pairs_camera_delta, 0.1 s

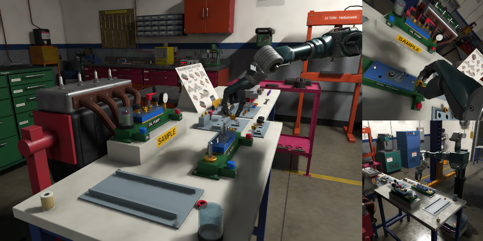R 192 -28 962, 0 95 30, -82 -17 54, 15, tips 15 31 124, 24 61 125, 7 62 126, -10 41 59, -22 40 54. Base. Camera 392, -1 -96 -28

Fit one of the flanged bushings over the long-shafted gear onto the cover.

position x=-28 y=-5 z=-33 rotation rx=-0.1 ry=-0.1 rz=+0.0 grip=-15 thumb thumb_x=+0 thumb_y=+6 thumb_z=-2 index index_x=-1 index_y=-3 index_z=-1 middle middle_x=+0 middle_y=-5 middle_z=-2 ring ring_x=+0 ring_y=+0 ring_z=+0 little little_x=+0 little_y=+0 little_z=+0 | base forward=+0 left=+0 turn_left=+0.0
